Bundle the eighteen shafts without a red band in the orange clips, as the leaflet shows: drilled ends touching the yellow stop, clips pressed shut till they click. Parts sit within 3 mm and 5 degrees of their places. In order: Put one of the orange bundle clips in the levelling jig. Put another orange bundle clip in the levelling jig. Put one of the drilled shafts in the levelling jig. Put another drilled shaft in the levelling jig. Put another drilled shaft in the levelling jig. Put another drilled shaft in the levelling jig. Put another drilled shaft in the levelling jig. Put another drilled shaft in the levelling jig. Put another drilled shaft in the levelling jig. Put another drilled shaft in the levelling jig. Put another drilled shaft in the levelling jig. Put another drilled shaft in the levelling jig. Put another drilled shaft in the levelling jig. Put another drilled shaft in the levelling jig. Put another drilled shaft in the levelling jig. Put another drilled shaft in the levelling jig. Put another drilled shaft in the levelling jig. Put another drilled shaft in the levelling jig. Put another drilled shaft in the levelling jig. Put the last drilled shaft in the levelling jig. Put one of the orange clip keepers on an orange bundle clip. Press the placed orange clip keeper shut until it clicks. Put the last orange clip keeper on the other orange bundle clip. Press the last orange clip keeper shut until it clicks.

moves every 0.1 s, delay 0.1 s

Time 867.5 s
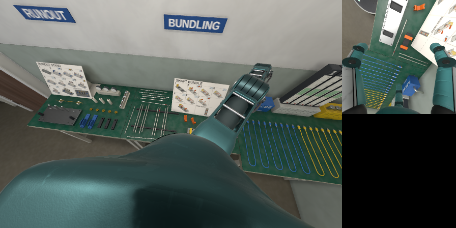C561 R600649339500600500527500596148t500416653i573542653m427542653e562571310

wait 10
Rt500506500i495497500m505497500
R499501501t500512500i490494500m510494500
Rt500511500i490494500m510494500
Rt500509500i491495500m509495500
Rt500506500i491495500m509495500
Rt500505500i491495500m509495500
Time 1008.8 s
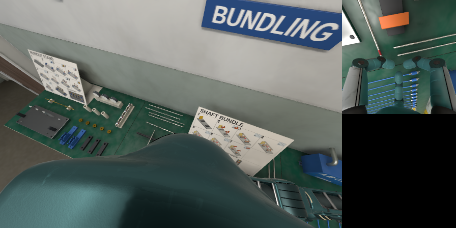C561 R638671227514598512576482563023t500481636i517510636m483510637e579601239

R504498513496451503500
R506498515496450502500
R509498517497451501500
R511498520497451500500
R511498522496450499500
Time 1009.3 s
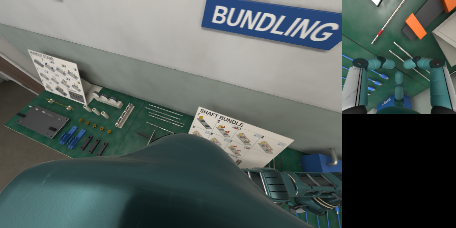C561 R642670235499599512495488599023t500481636i517510636m483510637e576606247

R511499525495450498500
R511503527496450497500
R510507528497452497500
R507513526497457497500
R506517523498464496500
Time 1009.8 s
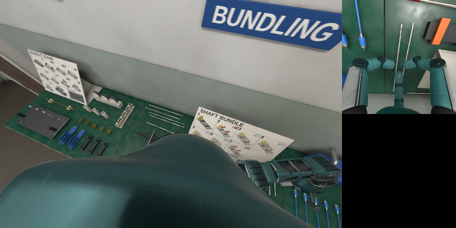C561 R648672249497600501419497558023t500481636i517510636m483510637e569615253

R504519515499476497500
R501519509500486498500
R500515504501494499500
R499511501
hold
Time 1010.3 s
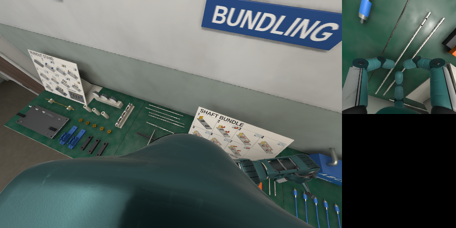C561 R649681254500600500407500536023t500481636i517510636m483510637e567617254

hold
R500500500500500500500
hold
hold
R500504499t500502500i498499500m502499500
R500508498t500502499i497498498m503498498
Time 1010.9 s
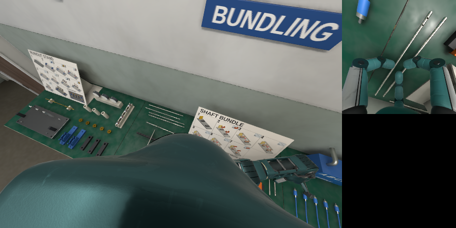C561 R649682254500600500407500536022t500481636i517510636m483510637e567617254

R500509499t500502500i498499500m502499500
R500507500t500502499i498499499m502499499
R500504500t500504498i495497497m505497497
R500502500t500500501i500500501m500500501
hold
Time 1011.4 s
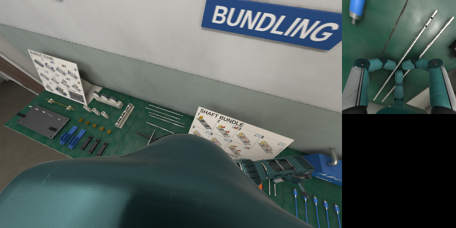C561 R649685253500600500407500536013t500485635i512507634m488507634e567617254

hold
hold
hold
hold
hold
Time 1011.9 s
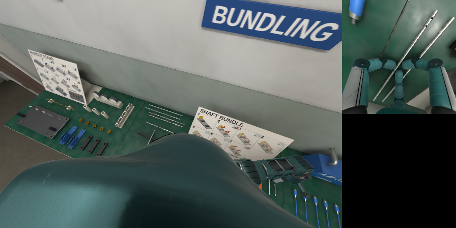C561 R649685253500600500407500536017t500483637i514508637m486508637e567617254

Rt500502500i499499500m502499500
Rt500505500i496497500m505497500
hold
Rt500505500i495497500m505497500
Rt500505500i495497500m505497500
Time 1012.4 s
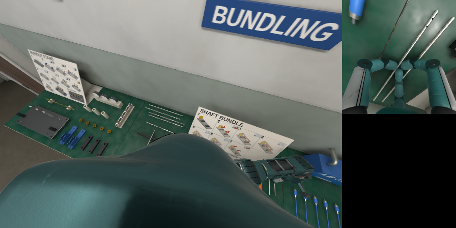C561 R649685253500600500407500536008t500488637i511506637m490506637e567617254

Rt500499500i495497500
Rt500499499i495497499m506497499
Rt500503498i497499498m503498498
Rt500507496i495497495m505497495
Rt500507497
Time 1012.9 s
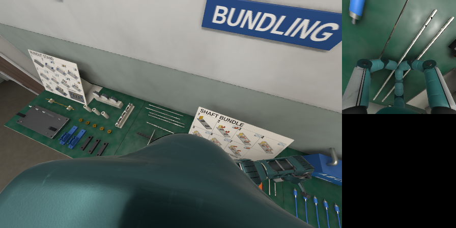C561 R649685253500600500407500536003t500487637i508504637m493504637e567617254

hold
R500499500
R500497500
R500493500
R500489499500501500500
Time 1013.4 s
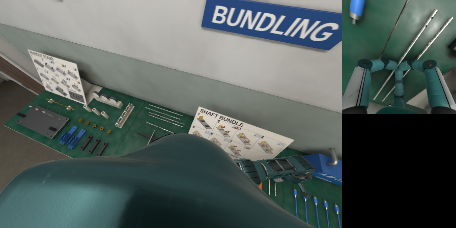C561 R649684253500600500407500536003t500488637i508504637m493504637e567617254

R496484496500503500500
R492479491500507500500
R481476480500516500500
R468474468500525500500
R456477459500534501500
